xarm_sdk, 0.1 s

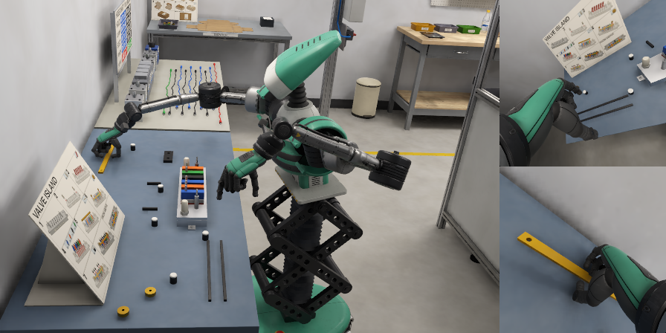R 715 -324 -2, 0 2 -100, 98 -19 0, 17, tips 17 24 107, 17 70 108, 7 44 74, -10 40 66, -21 39 59. L 380 423 222, 0 0 -100, -100 -1 0, 59, tips 15 3 125, 15 -97 125, 6 -44 74, -10 -40 66, -21 -39 59. Base. Camera 713 1592 897, -27 -86 -44, -96 26 7
right.set_servo_cartesian([715.3, -323.7, -1.9, -179.8, -1.2, 79.0])
right.set_gripper_position(154)
right.move_thumb(17.1, 24.2, 106.7)
right.move_index(17.2, 69.6, 107.9)
right.move_middle(6.5, 43.6, 74.2)
right.move_ring(-9.7, 40.0, 65.7)
right.move_little(-21.5, 39.4, 59.5)
left.set_servo_cartesian([379.6, 423.5, 222.0, -180.0, 0.1, -89.7])
left.set_gripper_position(523)
left.move_thumb(15.2, 3.4, 124.5)
left.move_index(14.8, -97.4, 125.4)
left.move_middle(6.3, -43.9, 74.2)
left.move_ring(-10.1, -40.2, 66.1)
left.move_little(-21.1, -39.3, 59.2)
base.move(0.0, 0.0, 0.0)

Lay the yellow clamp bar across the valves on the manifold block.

right.set_servo_cartesian([714.8, -324.3, -3.8, -179.9, -1.2, 79.0])
right.set_gripper_position(153)
right.move_thumb(17.1, 23.7, 106.6)
right.move_index(17.1, 69.1, 107.7)
right.move_middle(6.0, 43.6, 74.4)
right.move_ring(-9.8, 40.0, 65.0)
right.move_little(-21.3, 39.4, 59.9)
left.set_servo_cartesian([379.6, 423.7, 222.0, -180.0, 0.0, -89.7])
left.set_gripper_position(519)
left.move_thumb(15.4, 3.2, 124.7)
left.move_index(14.9, -97.5, 126.0)
left.move_middle(6.3, -43.9, 74.3)
left.move_ring(-10.1, -40.3, 65.2)
left.move_little(-20.8, -39.4, 59.4)
base.move(0.1, 0.1, 0.0)
